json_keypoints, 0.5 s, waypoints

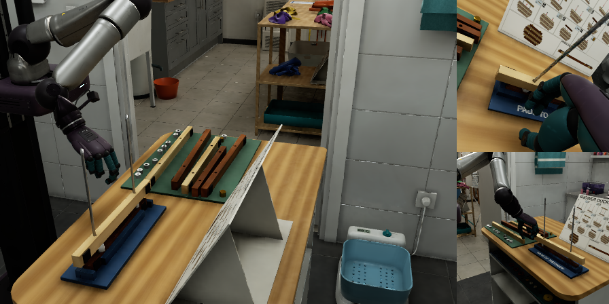R 408 -237 108, 2 6 -100, 96 -27 0, 27, tips 15 26 124, 24 68 125, 6 68 125, -10 40 66, -21 39 59. Base. Camera 1011 -1160 689, -26 86 -44, 96 28 0
{"arm": {"points": [405.1, -244.4, 227.6, 385.2, -230.5, 107.8, 430.0, -243.1, 107.9], "thumb": [14.6, 26.2, 123.9], "index": [23.7, 67.9, 124.9], "middle": [6.1, 67.8, 125.1], "ring": [-9.7, 40.4, 66.0], "little": [-21.3, 39.2, 59.2]}, "base": [0.0, 0.0, 0.000]}

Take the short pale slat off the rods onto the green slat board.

{"arm": {"points": [471.5, -340.6, 248.7, 448.6, -337.8, 128.6, 495.0, -340.0, 128.7], "thumb": [15.0, 26.1, 123.9], "index": [23.8, 68.4, 124.9], "middle": [6.1, 67.5, 125.1], "ring": [-9.8, 40.5, 65.6], "little": [-20.7, 38.6, 58.5]}, "base": [0.0, 0.1, 0.000]}
